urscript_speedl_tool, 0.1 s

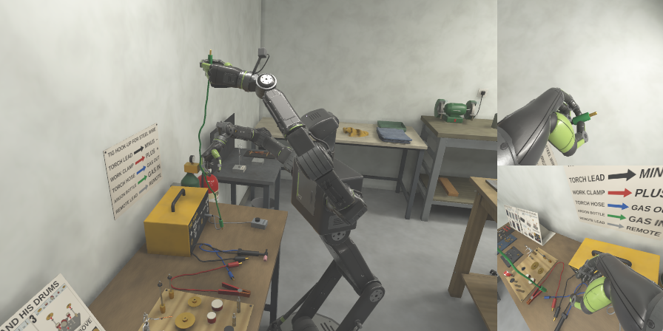R -153 596 1381, 29 68 -68, -95 27 -14, 32, tips 15 23 124, 21 70 125, 4 70 126, -13 71 122, -27 72 109. L -136 107 1178, -57 -29 77, 81 0 59, 2, tips 17 -34 106, 19 -56 109, 7 -45 62, -10 -43 56, -22 -42 51. Base. Camera 947, 0 38 92, 100 -1 0

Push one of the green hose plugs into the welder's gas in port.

speedl(in_tool([0.000, 0.000, 0.000, 0.00, 0.00, 0.00]), a=5) # right
rq_move(171) # right
set_thumb([0.000, 0.000, 0.000]) # right
set_index([0.000, 0.000, 0.000]) # right
set_middle([0.000, 0.000, 0.000]) # right
set_ring([0.000, 0.000, 0.000]) # right
set_little([0.000, 0.000, 0.000]) # right
speedl(in_tool([0.007, -0.014, -0.025, 0.04, -0.01, 0.01]), a=5) # left
rq_move(255) # left
set_thumb([0.000, 0.000, 0.000]) # left
set_index([0.000, 0.000, 0.000]) # left
set_middle([0.000, 0.000, 0.000]) # left
set_ring([0.000, 0.000, 0.000]) # left
set_little([0.000, 0.000, 0.000]) # left
set_base([0.000, -0.008, -0.02])
